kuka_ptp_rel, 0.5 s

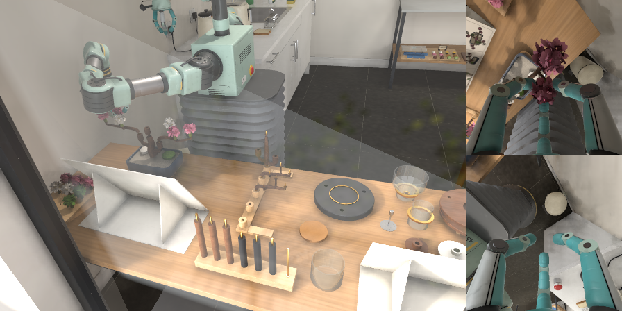R joints 141 35 -103 107 -85 117 -84, 365 -154 1179, 0 0 -100, 40 -92 0, 33, tips 0 -24 146, 21 12 146, -21 12 146. L joints 100 60 -85 120 -120 125 -4, 396 294 981, -5 -1 -100, 93 -36 -5, 33, tips 0 23 146, 21 -13 146, -22 -13 146. Torso joints 304. Base. Camera -484 1294 1577, 30 -77 -57, -95 -32 -8

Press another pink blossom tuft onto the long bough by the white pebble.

R: GRIP(33.1)
L: PTP_REL {A1 -0.51, A2 0.12, A3 0.00, A4 0.36, A5 -0.11, A6 -0.50, A7 0.45}
L: GRIP(20.7)
L: SET_thumb({thumb_x 0.0, thumb_y 16.6, thumb_z 7.1})
L: SET_index({index_x 23.4, index_y -10.7, index_z 11.1})
L: SET_middle({middle_x -22.5, middle_y -12.4, middle_z 11.3})
